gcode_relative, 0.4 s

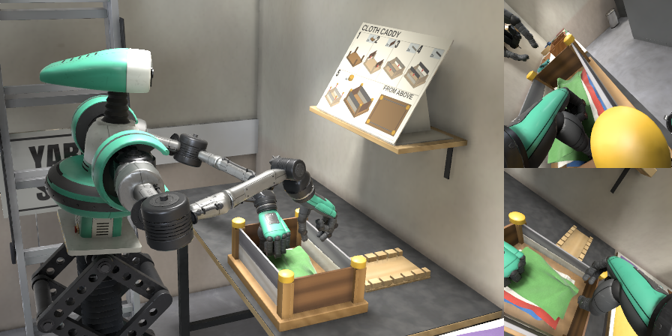R 451 -380 1002, -6 9 -99, 100 0 -6, 31, tips 15 24 124, 23 69 125, 6 70 125, -10 40 66, -22 39 60. L 416 -200 847, -1 -7 -100, 3 100 -7, 37, tips 14 13 123, 20 -36 72, 6 -43 74, -10 -40 66, -22 -39 61. Base. Camera -222 -1565 1660, 37 87 -34, 92 -39 2

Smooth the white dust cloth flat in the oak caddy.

T2 G91 G1 X-4.7 Y0.1 Z-0.4 A0.0 B0.0 C0.0 S36.5
